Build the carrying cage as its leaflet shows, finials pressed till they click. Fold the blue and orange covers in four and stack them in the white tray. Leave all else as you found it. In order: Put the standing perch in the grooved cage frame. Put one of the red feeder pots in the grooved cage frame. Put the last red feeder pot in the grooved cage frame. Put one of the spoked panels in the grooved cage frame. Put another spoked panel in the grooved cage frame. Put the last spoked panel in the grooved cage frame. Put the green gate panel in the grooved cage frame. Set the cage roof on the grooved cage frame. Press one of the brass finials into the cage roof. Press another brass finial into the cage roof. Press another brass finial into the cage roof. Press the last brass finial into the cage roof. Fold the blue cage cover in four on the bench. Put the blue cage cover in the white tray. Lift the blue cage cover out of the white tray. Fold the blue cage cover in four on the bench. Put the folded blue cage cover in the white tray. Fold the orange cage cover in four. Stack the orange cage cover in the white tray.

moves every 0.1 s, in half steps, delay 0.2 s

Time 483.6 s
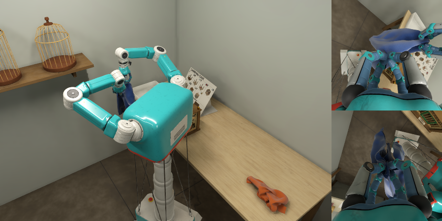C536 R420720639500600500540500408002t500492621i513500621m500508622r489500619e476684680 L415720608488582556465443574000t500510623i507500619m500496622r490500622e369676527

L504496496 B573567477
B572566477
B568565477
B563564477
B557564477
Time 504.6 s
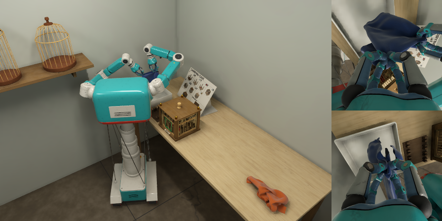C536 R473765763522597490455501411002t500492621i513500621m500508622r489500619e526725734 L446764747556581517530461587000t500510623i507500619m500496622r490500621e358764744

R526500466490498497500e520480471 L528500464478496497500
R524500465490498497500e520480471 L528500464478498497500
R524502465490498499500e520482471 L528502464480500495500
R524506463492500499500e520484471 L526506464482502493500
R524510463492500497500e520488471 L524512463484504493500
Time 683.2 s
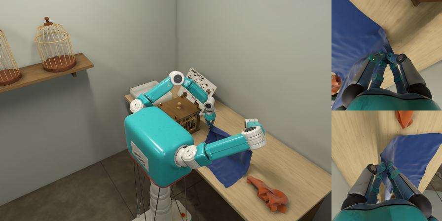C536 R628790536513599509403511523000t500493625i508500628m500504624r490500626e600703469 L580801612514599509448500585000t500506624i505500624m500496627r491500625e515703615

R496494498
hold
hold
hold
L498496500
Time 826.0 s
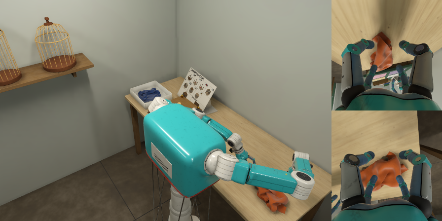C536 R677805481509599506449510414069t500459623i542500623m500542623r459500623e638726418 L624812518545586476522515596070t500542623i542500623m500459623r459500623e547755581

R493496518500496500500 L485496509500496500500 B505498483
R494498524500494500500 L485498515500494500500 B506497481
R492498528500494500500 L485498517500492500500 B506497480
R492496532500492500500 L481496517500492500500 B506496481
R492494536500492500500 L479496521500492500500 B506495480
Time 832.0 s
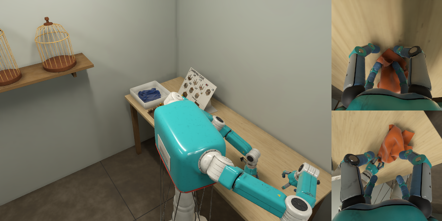C536 R659781462500591541413521455069t500459623i542500623m500542623r459500623e616719383 L629835512504600497536502593042t500528623i528500623m500472623r473500623e575756558

hold
Lt500495500i495500500m500505500r505500500
hold
Lt500495500i495500500m500505500r505500500
Lt500495500i495500500m500506500r505500500
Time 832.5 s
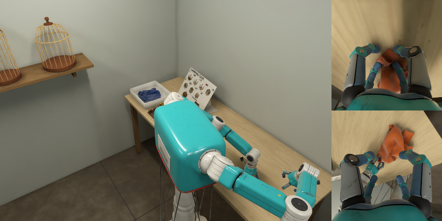C536 R659781462500591541413521455069t500459623i542500623m500542623r459500623e616719383 L629835512504600496536502593038t500525623i526500623m500474623r474500623e575756558

Lt500495500i495500500m500505500r505500500
L498502500t500495500i495500500m500506500r505500500
Lt500495500i495500500m500506500r505500500
Lt500495500i495500500m500506500r505500500
Lt500495500i495500500m500506500r505500500
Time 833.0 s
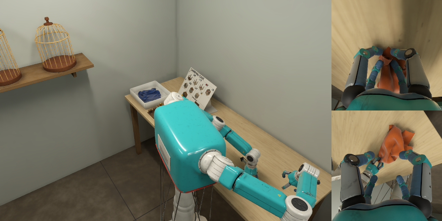C536 R659781462500591541413521455069t500459623i542500623m500542623r459500623e616719383 L629835512505600496536502593024t500518623i519500623m500481624r479500623e575756558

Lt500494500i495500500m500507499r505500500
Lt500494500i494500500m500507499r506500500
L498502504t500494499i493500499m500502498r506500499
Lt500493499i493500499m500501499r502500499
Lt500494499i492500499
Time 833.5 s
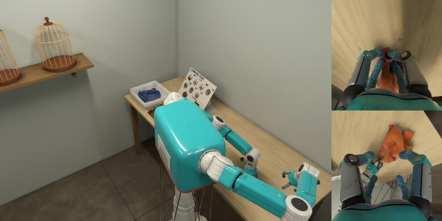C536 R659781462500591541413521455069t500459623i542500623m500542623r459500623e616719383 L629835512505600496536502593011t500510624i513500624m500486624r484500624e575756558

L496502502t500494500i492500499
Lt500494499i492500498
Lt500493499i490500500
L500502500t500494497i491500495m500507497r506500497
Lt500486491i479500486m500520489r519500490
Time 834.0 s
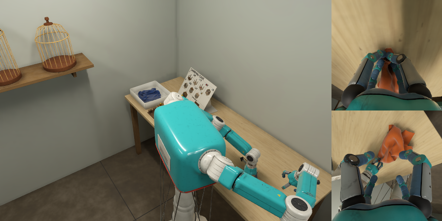C536 R659781462500591541413521455069t500459623i542500623m500542623r459500623e616719383 L628835512504600496536502593008t500505624i509500625m500484624r483500624e575756559

L500502500t500479484i469500474m500531480r529500482
Lt500476482i466500471m500534476r532500478
Lr530500479
Lm500530478
hold
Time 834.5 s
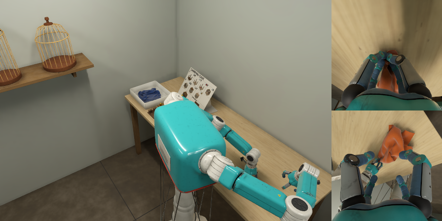C536 R659781462500591541413521455069t500459623i542500623m500542623r459500623e616719383 L629835512505600496536502593002t500504624i506500624m500488622r488500622e575756559

hold
hold
hold
hold
hold
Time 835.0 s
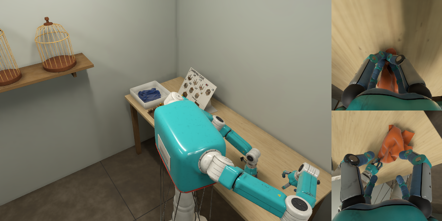C536 R659781462500591541413521455069t500459623i542500623m500542623r459500623e616719383 L629835512505600496536502593002t500504624i506500624m500488622r488500622e575756559

hold
hold
hold
hold
hold
hold
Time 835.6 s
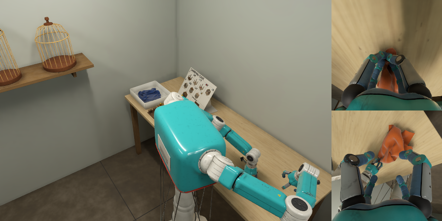C536 R659781462500591541413521455069t500459623i542500623m500542623r459500623e616719383 L629835512505600496536502593002t500504624i506500624m500488622r488500622e575756559

hold
L498494500
L498488502
L496478504r528500480
L496464504
L496448506
L496438506502500500500
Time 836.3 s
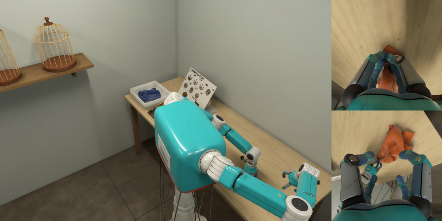C536 R659781462500591541413521455069t500459623i542500623m500542623r459500623e616719383 L628831512504600496536502593002t500503624i506500624m500489622r489500622e576754562

L496430508
L496426508
L495424510500502502500
L493424512
L493424512502504502500
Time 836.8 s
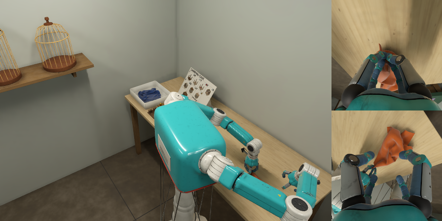C536 R659781462500591541413521455069t500459623i542500623m500542623r459500623e616719383 L627813515504600497536501593001t500503624i506500624m500489622r489500622e579747572

L495424512
L495424512502504502500
L493424514
L493424514502502502500
L493424516502502502500
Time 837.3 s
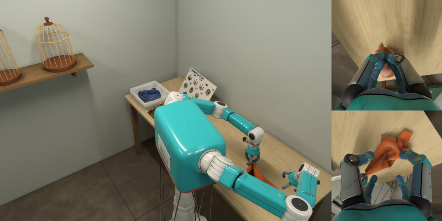C536 R659781462500591541413521455069t500459623i542500623m500542623r459500623e616719383 L626793518503600499539500592001t500503624i506500624m500489622r489500622e582738579

L495424516502504502500
L493426516
L493430518500502502500
L493436516502502502500
L495446514502502502500
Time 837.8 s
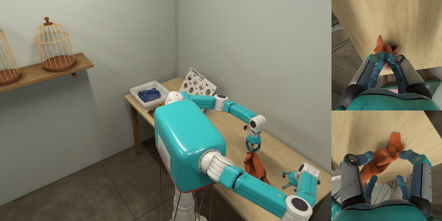C536 R659781462500591541413521455069t500459623i542500623m500542623r459500623e616719383 L625774523501600500541500591001t500503624i506500624m500489622r489500622e583728583

L496456508500502502500e503462510
L496472506500502502500e501470510
L498482504
L498490502
hold
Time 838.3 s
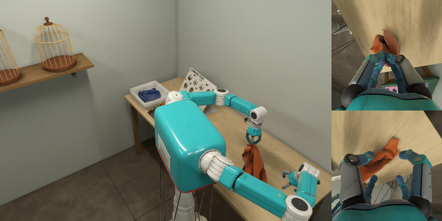C536 R659782462500591541413521455069t500459623i542500623m500542623r459500623e616719383 L624764525500600500543500590001t500503624i506500624m500489622r489500622e584721586

hold
hold
hold
hold
hold
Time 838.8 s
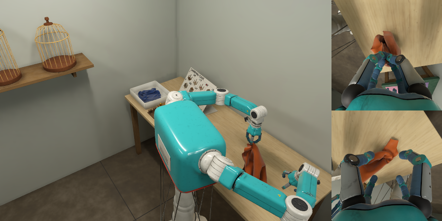C536 R659781462500591541413521455069t500459623i542500623m500542623r459500623e616719383 L624764526500600500543500590001t500503624i506500624m500489622r489500622e584721586

hold
hold
hold
hold
hold
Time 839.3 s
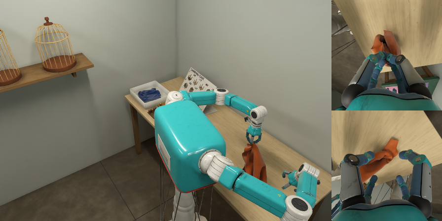C536 R659781462500591541413521455069t500459623i542500623m500542623r459500623e616719383 L624764526499600500543500590001t500503624i506500624m500489622r489500622e584721586

R496498500t500498500i502500500m500502500r498500500 L498494500
R494496502502500498500t500490500i510500500m500510500r490500500 L498490500
R490496503506500498500t500490500r490500500 L498482500
R484496505510500499500 L500476500e502472502
R480496507512500497500 L500468502500498500500e502460504
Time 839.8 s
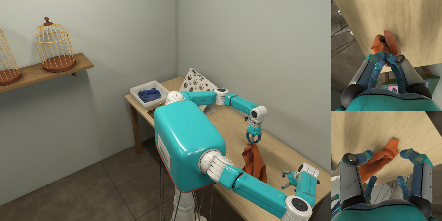C536 R658781462501590543413522455084t500451623i548500624m500548623r452500623e615719382 L624763526499600500543500590001t500503624i506500624m500489622r489500622e584720586

R477496509514498497500 L500460502
R473496512518498495500 L500452502500498500500
R467494516522498495500e487504489 L502446504500498498500e500458502
R463494518524500496500e477506479 L502442506500498498500e498444504
R463494520524500494500 L501438508500496500500
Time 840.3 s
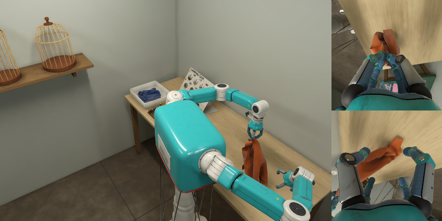C536 R652781466503583556415531458089t500448623i551500623m500551623r449500623e611719377 L625752526500600501541500591001t500503624i506500624m500489622r489500622e584710586

R463494522524498494500 L503436508
R464494524526498496500 L503436508498498500500e492444501
R466492526526498494500 L503438510500498500500
R466492526527498492500 L503438510500496500500
R466494528527500492500 L503440510500496500500e490454495
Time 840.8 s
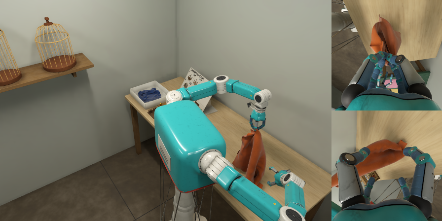C536 R643779472506567574417544466089t500448623i551500623m500551623r449500623e605722372 L626736529500600500539500592001t500503624i506500624m500489622r489500622e583696586

R466494530527502492500 L503440512e486450499
R464492532527502490500 L503438516500496498500e486452499
R464492532527502490500 L503440518e484452499
R466492532527502490500 L505440518500496500500e484456495
R468492534527502490500 L505440520e484458495
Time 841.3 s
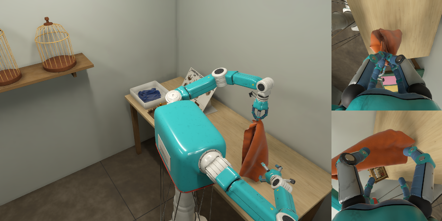C536 R633777482512544589422559482089t500448623i551500623m500551623r449500623e602729370 L628719533501600500535499594001t500503624i506500624m500489622r489500622e579683586

R470492534527502490500 L503444520500496500500e482460495
R470492534525502490500 L503448520e484466495
R474492528521502491500 L503454520500498500500e486470493
R478492525516500493500 L503460516500498500500e486470493
R481494521514500495500 L501468514500498500500e490478493
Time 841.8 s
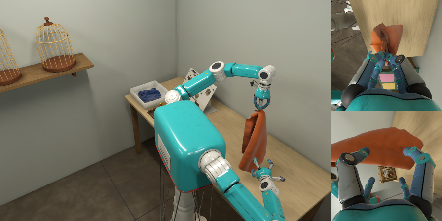C536 R627775490517524596426568496089t500448623i551500623m500551623r449500623e597743372 L629707538500600500533500594001t500503624i506500624m500489622r489500622e575673584

R485496517512500497500 L501474510
R491496511 L500484506
R494496508504500498500 L500488504
hold
hold
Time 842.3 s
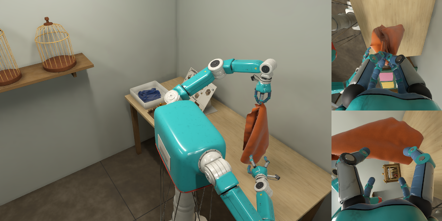C536 R624774494518515597429570502089t500448623i551500623m500551623r449500623e591754374 L630702541500600500532500595001t500503624i506500624m500489622r489500622e574670583

hold
hold
hold
hold
hold
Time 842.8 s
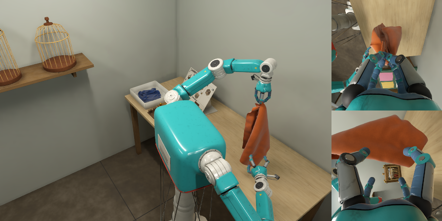C536 R624774494518514597429570503089t500448623i551500623m500551623r449500623e591755374 L630701541500600500532500595001t500503624i506500624m500489622r489500622e574670583

hold
L496498500
hold
hold
hold
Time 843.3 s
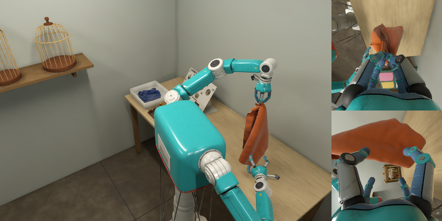C536 R624774494518514597429570503089t500448623i551500623m500551623r449500623e591755374 L630702541500600500532500595001t500503624i506500624m500489622r489500622e574670583

hold
hold
hold
hold
hold
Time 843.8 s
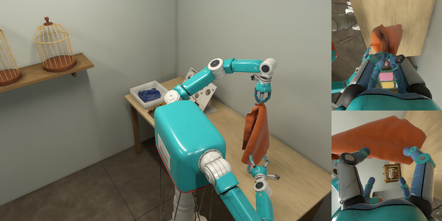C536 R624774494518514597429570503089t500448623i551500623m500551623r449500623e591755374 L630702541500600500532500595001t500503624i506500624m500489622r489500622e574670583

hold
hold
hold
hold
hold
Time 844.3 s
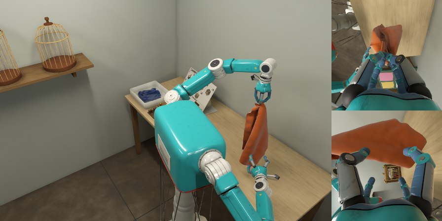C536 R624774494518514597429570503089t500448623i551500623m500551623r449500623e591755374 L630702541500600500532500595001t500503624i506500624m500489622r489500622e574670583

hold
hold
hold
hold
hold
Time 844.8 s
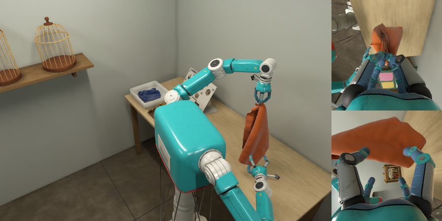C536 R624774494518514597429570503089t500448623i551500623m500551623r449500623e591755374 L630702541500600500532500595001t500503624i506500624m500489622r489500622e574670583

hold
hold
hold
hold
hold
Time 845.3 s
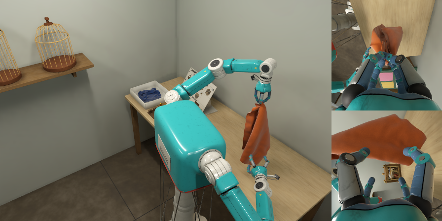C536 R624774494518514597429570503089t500448623i551500623m500551623r449500623e591755374 L630702541500600500532500595001t500503624i506500624m500489622r489500622e574670583

hold
hold
hold
hold
hold
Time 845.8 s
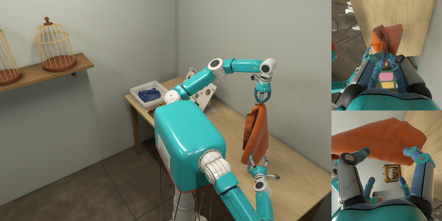C536 R624774494518514597429570503089t500448623i551500623m500551623r449500623e591755374 L630702541500600500532500595001t500503624i506500624m500489622r489500622e574670583

hold
hold
hold
hold
hold
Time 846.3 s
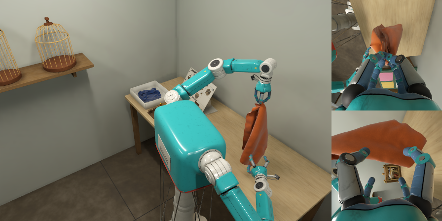C536 R624774494518514597429570503089t500448623i551500623m500551623r449500623e591755374 L630702541500600500532500595001t500503624i506500624m500489622r489500622e574670583

hold
hold
hold
hold
hold
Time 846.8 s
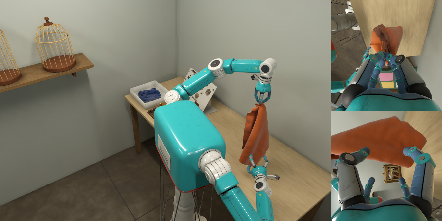C536 R624774494518514597429570503089t500448623i551500623m500551623r449500623e591755374 L630702541500600500532500595001t500503624i506500624m500489622r489500622e574670583

R496498500500502500500t500506500i496500500m500495500r505500500 L498496498500498500500
R494498500i490500500 L498496498500496500500
R490500501500504500500i496500500m500495500r505500500 L500496498500496500500
R484502497500506500500t500503500i495500500m500495500r505500500 L500496500500494500500
R482504493500508500500t500504500i497500500m500495500r505500500 L500494500500492500500
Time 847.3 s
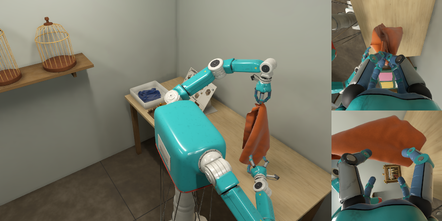C536 R622774494519514597428570504080t500454623i545500623m500547623r453500623e595750374 L630701541500600500530500595001t500503624i506500624m500489622r489500622e574670582

R478508495500510500500t500501500i499500500m500499500r501500500 L498494498500490500500
R474508496500512498500t500507499i490500498m500490499r509500499 L496492496500486500500
R470510496500514500500t500502500i498500500m500498500r502500500 L498492498500484500500
R468514498500516500500t500508499i489500498m500489499r511500498 L500492500500482500500
R466516502500518500500t500499501i503500501m500502501r498500501e499524512 L500490498500482500500
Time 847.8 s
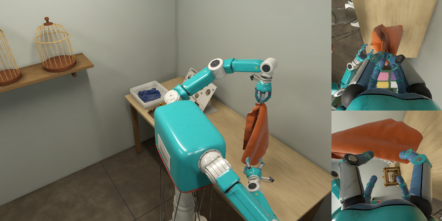C536 R617777493529514595430570511066t500460623i539500623m500539623r460500623e599744374 L630700541500600500520500598001t500503624i506500624m500489622r489500622e574669581

R464518504500522500500r497500500 L500490498500478500500
R465518508500522500500r495500501 L500490496500476500500
R469520514500524500500t500498500 L500488496498474500500
R473522518500524500500 L498486496498474500500
R479522523502526498500 L498488498500474500500
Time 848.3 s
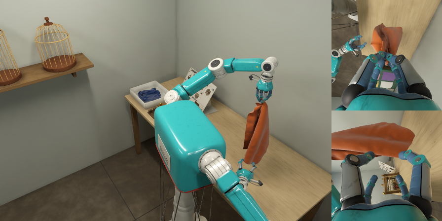C536 R609782494547514587433570525068t500459624i541500624m500541623r459500623e597755379 L631698540500600500499500600001t500504624i506500624m500489622r489500622e573668579

R482522529502526496500 L500490498500476500500
R486520533504524496500 L500490496500476500500
R488520535504522496500 L498488496500476500500e495488490
R490518535504520496500 L498488498500478500500e491484489
R492516534504520496500 L498490498500482500500e493486490
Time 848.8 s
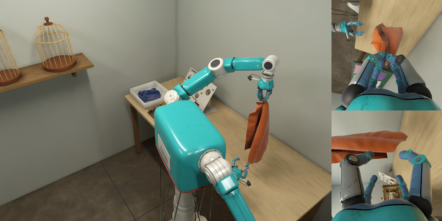C536 R605788502566510575442571541069t500458623i541500624m500541623r459500623e587775392 L631696539500600500476500597001t500504624i506500624m500489622r489500621e573666577

R494514532502518496500 L500492498500484500500
R496514532502516498500 L500492498500484500500
R500512528502512498500 L500492498500486500500
R500508524502510498500 L498492498500490500500
R501506520502508498500e494512532 L498494498500492500500e494490496
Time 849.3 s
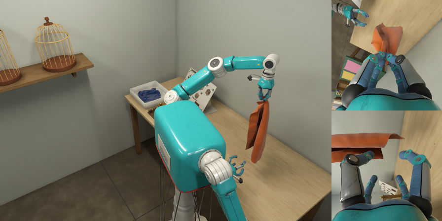C536 R604792510577506564452571551069t500458623i541500624m500541623r459500623e579785405 L631695539500600500461500592001t500504624i506500624m500489622r489500621e572664575

R499504516502506500500 L498496498500494500500e492488496
R499502510502504500500 L498496498500496498500
R500500506500504500500 L498496500500496500500
L498496500500498500500
hold
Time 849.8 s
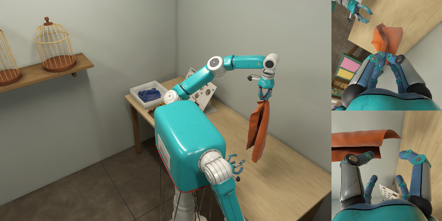C536 R605794514580505559455571555069t500458623i541500624m500541623r459500623e578788411 L631694539500600500456500590001t500504624i506500624m500489622r489500621e571662574

hold
R498498500
hold
hold
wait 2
R501488516t500507500i495500500m500495500r505500500
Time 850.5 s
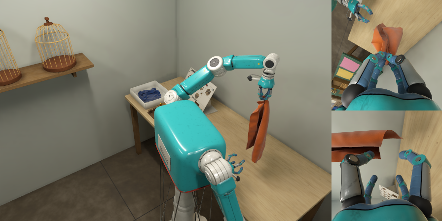C536 R605794514580505559455571555069t500458623i541500624m500541623r459500623e577788412 L631694539500600500456500590001t500504624i506500624m500489622r489500621e571662574

R504478532500502498500t500510500
R508472539t500505500i494500500m500495500r505500500
R510474539502502498500t500505500i494500500m500494500r505500500
R512478535502504500500i494500500r505500500
R514480533t500505499i494500499m500494499r506500499
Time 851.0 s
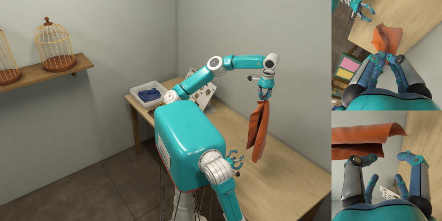C536 R606789522581504558457571556057t500466623i536500624m500536624r464500623e578789419 L631694539500600500456500590001t500504624i506500624m500489622r489500621e571662574

R516482531500502498500t500511497i486500496m500486496r515500496
R518484527500502498500t500499500i499500500m500499500r501500500
R522486525500502498500t500497501r498500501
R525490524502502498500
R527492524502502498500
